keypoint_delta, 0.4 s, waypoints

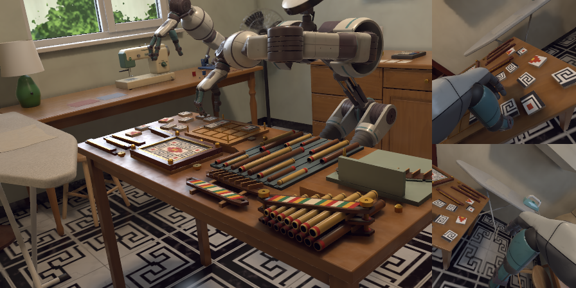R -258 203 2100, 0 100 0, -83 0 -56, 119, tips 21 -14 152, 30 130 154, 6 130 155. L -70 415 1758, -1 100 0, 76 0 65, 58, tips 21 -19 153, 30 -97 154, 6 -97 155. Base. Camera 1265, -3 31 95, 99 10 0

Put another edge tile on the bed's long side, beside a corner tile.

R500500500 L498532501505500499494499498t500500500i500499500m500500500 B500500500
